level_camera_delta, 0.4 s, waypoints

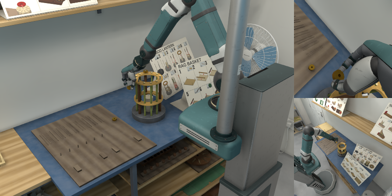R -102 687 1369, -1 100 0, -76 -1 65, 12, tips 15 28 124, 15 63 125, 7 45 63. Base. Camera 1764, -1 48 88, 100 2 0

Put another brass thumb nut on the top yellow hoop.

R543440543500513500488t501511498i502490497m500500500 B500500500
